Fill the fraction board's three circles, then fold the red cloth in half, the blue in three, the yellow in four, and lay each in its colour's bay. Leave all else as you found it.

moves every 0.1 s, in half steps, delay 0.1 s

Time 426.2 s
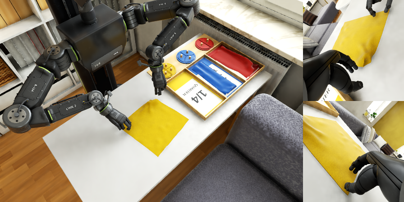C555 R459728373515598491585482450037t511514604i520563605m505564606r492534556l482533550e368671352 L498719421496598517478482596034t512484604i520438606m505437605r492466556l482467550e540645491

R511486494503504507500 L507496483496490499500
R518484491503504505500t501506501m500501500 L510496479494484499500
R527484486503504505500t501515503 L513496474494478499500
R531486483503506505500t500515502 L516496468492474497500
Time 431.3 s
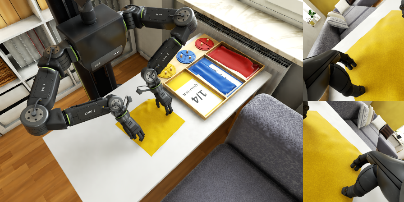C555 R474728362501600499573498431049t513508605i520570605m505570605r492534556l482533550e388668349 L506728395500600498427502568049t512492604i520430606m505430605r492466556l482467550e533649463

hold
R500500502 L500500502
R500502502 L500502502
R500504502 L500504502
R500506502 L500504500
R500506502 L500504500
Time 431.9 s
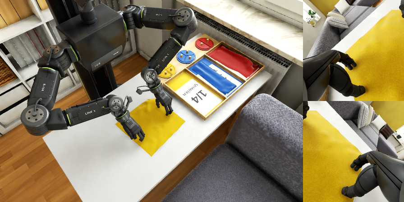C555 R474728362502600499573498431049t513508605i520570605m505570605r492534556l482533550e388668349 L506728395500600498427502568049t512492604i520430606m505430605r492466556l482467550e533649463

R498506502 L500504500
R498506502 L500506502
L500504502
hold
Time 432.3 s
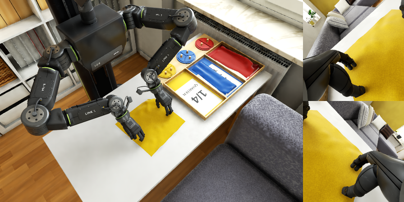C555 R474729362502600499573498431049t512509604i520570605m505570605r492534556l482533550e388669349 L506729395500600498427502568049t512492604i520430606m505430605r492466556l482467550e533650463

R500504500
Rt500499500
Lt501500501
hold
Rt501499500
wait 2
Rt500505500i500495500m500495500 Lt500497500i500505500m500505500
L500502502
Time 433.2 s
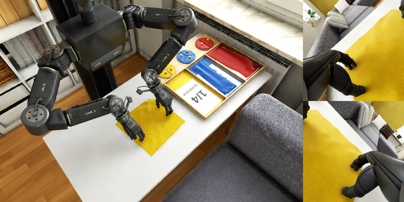C555 R474729362501600499573498431049t512508604i520570605m505570605r492534556l482533550e388669349 L506729395500600498427501568049t512492605i520430606m505430605r492466556l482467550e533650463

Rt500505500i500495500m500495500 Li500505500m500505500
Rt500505500i500495500m500495500 Lt500496500i500505500m500505500
Ri500495500m500495500 Li500506500m500505500
Rt500505500i500495500m500495500 L500504500i500506500m500505500
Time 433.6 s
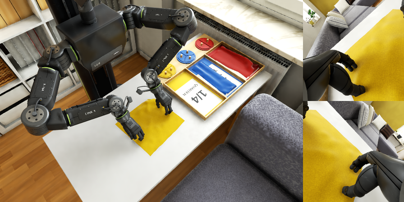C555 R474729362501600499573498431041t512510604i520564605m505564605r492534556l482533550e388669349 L506729395500600498427501568042t512491605i520436606m505436605r492466556l482467550e533650463

Rt500505500i500495500m500495500 Lt500495500i500506500m500505500
Rt501505500i500495500m500495500 Li500506500m500505500
Rt501505500i500494500m500495500 L500502502i500506500m500505500
Rt501505500i500494500m500495500 Lt501494500i500506500m500505500
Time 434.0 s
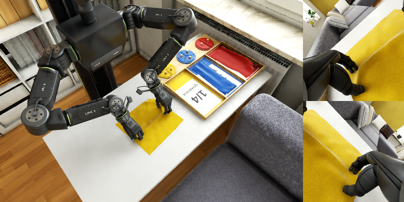C555 R474729362501600499573498431033t512512604i520557605m505558605r492534556l482533550e388669349 L506729395500600498427501568034t512490605i520444606m505442605r492466556l482467550e533650463

Rt500506500i500494500m500495500 Lt501494500i500506500m500505500
Ri500494500m500495500 Lt501493500i500507500m500505500
Rt500506500i500494500m500494500 L500504500t500492500i500507500m500505500
Rt501506500i500493500m500494500 Lt500492499i500507499m500505500
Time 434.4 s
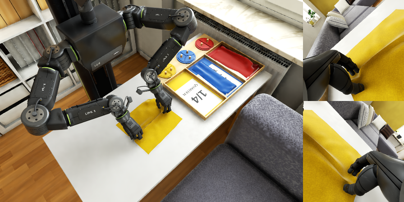C555 R474729362501600499573498431024t512515604i520551606m505553606r492534556l482533550e388669349 L506729395500600498427501568024t512486605i520451606m505449605r492466556l482467550e533650463

Rt501506500i500493499m500494499 Lt500491499i499508498m500505500
Rt500506500i500492499m500494500 L502502500t501492500m500505500
Rt500506500i500493498m500495500 Lt501494500i500504499m500505500
Rt500507500m500495500 L500502502t501493500m500505500
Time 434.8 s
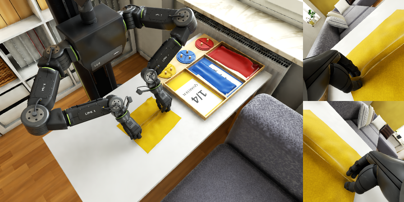C555 R474729362502600499573498431011t512520605i520542605m505546605r492534556l482533550e388669349 L506729395500600498427502568009t512479605i520460605m505455605r492466556l482467550e533650463

Rt501507500m500494500 Lt500492500m500505500
Rt501508500 L500504502t500492500m500505500
Rt501509499 Lt500495499m500502499
R498504502t501505499i499499500 L500504502t501487496i498505498m499505497r500500499l501500499
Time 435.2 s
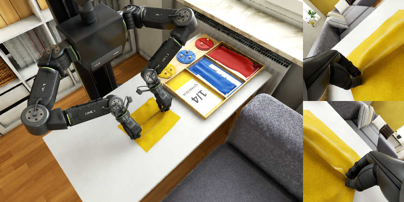C555 R474728362502600499573498431002t512525605i521539604m506540606r492534556l482533550e388669349 L506728395500600498427502568002t512475606i521461605m505459606r492466556l482467550e533650463

Rt501512497i498496499m499494497r500500499l501500499 Lt502480494i496507497m499509495r500500497l500500498
Rt502518494i497493497m498491495r500500497l501500498 L500502500t502477492i496509496m499510495l501500498
Rt502522492i496491496m498489494 Li496509496r500500498l501500498
Rl500500498 Lr500500498l501500498
